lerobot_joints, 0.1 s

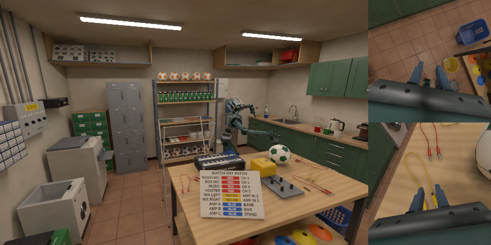R joints 53 74 -53 78 -127 56 -136, 553 -620 93, 56 -38 -74, -57 -82 -1, 28. L joints 132 56 -96 121 -77 90 -120, 407 203 317, 43 -4 -90, -9 -100 0, 32. Torso joints 389. Base. Camera -198 -2610 862, -22 95 -23, 97 23 -1
{"right_j1.pos": 53.5, "right_j2.pos": 74.1, "right_j3.pos": -53.2, "right_j4.pos": 77.5, "right_j5.pos": -126.9, "right_j6.pos": 55.8, "right_j7.pos": -136.0, "right_grip.pos": 25, "left_j1.pos": 131.8, "left_j2.pos": 56.0, "left_j3.pos": -95.8, "left_j4.pos": 121.1, "left_j5.pos": -77.1, "left_j6.pos": 89.8, "left_j7.pos": -119.8, "left_grip.pos": 29, "t1.pos": 389.1, "forward.pos": 0.0, "left.pos": 0.0, "turn_left.pos": 0.0}

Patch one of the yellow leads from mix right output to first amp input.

{"right_j1.pos": 53.1, "right_j2.pos": 73.3, "right_j3.pos": -53.2, "right_j4.pos": 75.3, "right_j5.pos": -125.9, "right_j6.pos": 53.7, "right_j7.pos": -138.0, "right_grip.pos": 25, "left_j1.pos": 131.8, "left_j2.pos": 55.9, "left_j3.pos": -95.8, "left_j4.pos": 121.0, "left_j5.pos": -77.1, "left_j6.pos": 89.8, "left_j7.pos": -119.8, "left_grip.pos": 29, "t1.pos": 389.0, "forward.pos": 0.0, "left.pos": 0.0, "turn_left.pos": 0.0}
